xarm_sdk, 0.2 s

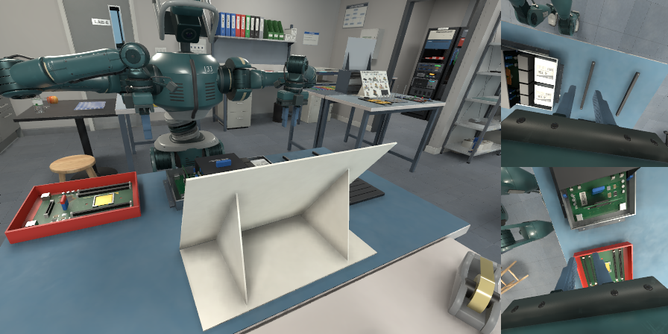R 330 -190 181, 0 0 -100, 100 0 0, 30. L 323 319 169, -1 -1 -100, 0 100 -1, 33. Base. Camera 1068 -214 419, -80 40 -44, 43 90 5
right.set_servo_cartesian([329.6, -189.7, 180.6, 179.8, -0.2, 89.9])
right.set_gripper_position(233)
left.set_servo_cartesian([323.5, 318.8, 168.9, -179.4, -0.5, -179.9])
left.set_gripper_position(254)
base.move(0.0, 0.0, 0.0)

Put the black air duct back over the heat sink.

right.set_servo_cartesian([328.6, -193.6, 172.6, 180.0, 0.0, 89.9])
left.set_servo_cartesian([323.7, 319.1, 168.7, -179.5, -0.5, -179.9])
base.move(-0.1, 0.2, 0.0)
